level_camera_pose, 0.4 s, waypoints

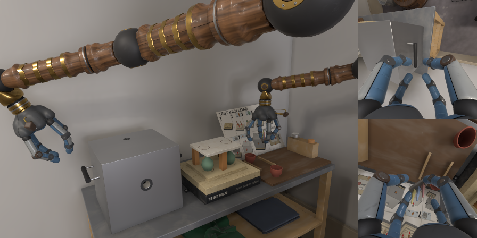R 437 461 1254, 0 100 1, -100 0 -5, 98, tips 0 -45 179, 35 0 184, 0 73 179, -31 0 181. L -423 301 781, 40 89 22, -20 32 -93, 47, tips 0 34 179, 34 0 178, 0 -34 178, -34 0 178. Base. Camera 600, -1 26 97, 100 5 0
R609615563500600501400500495098t500500500i500500500m500500500r500500500 L394575445540589522480532407047t500500500i500500500m500500500r500500500 B500500500

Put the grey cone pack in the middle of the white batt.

R592604552500600500402500520098i492500497r508500497 L394575445540589522480532407048
